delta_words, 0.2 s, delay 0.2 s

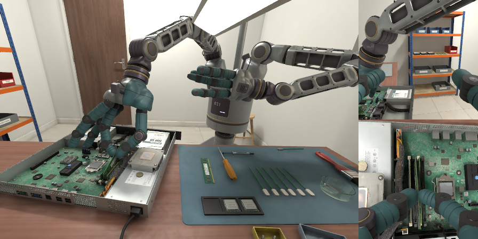R -190 284 450, -19 88 -44, -98 -13 17, 0, tips 0 -14 231, 37 125 232, 0 11 234, -37 124 232. L 71 64 691, -98 -16 13, 13 0 99, 117, tips 0 74 232, 37 -164 207, 0 -71 235, -37 -164 207. Camera 358, 1 36 93, 100 -4 0

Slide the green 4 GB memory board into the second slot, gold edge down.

R right 4 up 1t500515493i500500500m500478490r500500500 L right 0 open 1t500500500i500501500m500500500r500500500
